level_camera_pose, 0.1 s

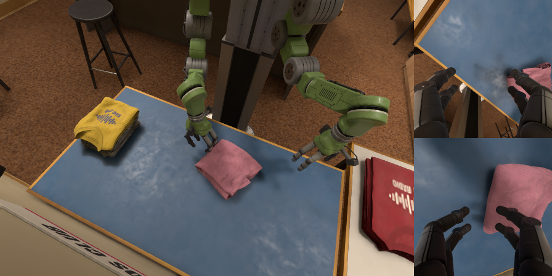R 26 720 420, 17 97 -16, 84 -23 -50, 47, tips 18 -32 147, 18 32 147, -18 32 147, -18 -31 147. L 403 626 320, -7 100 -2, -93 -7 -36, 100, tips 18 58 147, 18 -58 147, -18 -58 147, -18 58 147. Base. Camera 1615, 5 85 53, 100 -6 0
R506680355517597484584477450047t500500500i500500500m500500500r500500500 L601656330493600498407493464100t500500500i500500500m500500500r500500500 B500500500

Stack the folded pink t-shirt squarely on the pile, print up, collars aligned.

R512682353518597484576476440047 Lm500499500
